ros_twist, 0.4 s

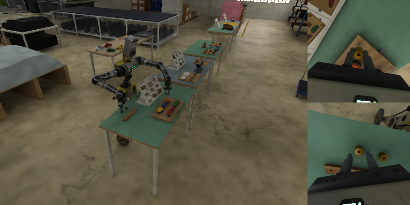R 213 -430 50, 0 0 -100, -42 91 0, 39. L 548 99 83, 0 1 -100, 88 48 0, 26. Base. Camera 1368 -1855 1313, -39 74 -54, 88 47 1

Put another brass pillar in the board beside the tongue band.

right_twist: {linear: {x: -0.002, y: 0.001, z: -0.032}, angular: {x: 0.00, y: 0.00, z: 0.50}}
right_gripper: {position: 0.039}
left_twist: {linear: {x: 0.000, y: 0.000, z: 0.000}, angular: {x: 0.00, y: 0.00, z: 0.00}}
left_gripper: {position: 0.015}
cmd_vel: {linear: {x: 0.000, y: 0.000}, angular: {z: 0.000}}
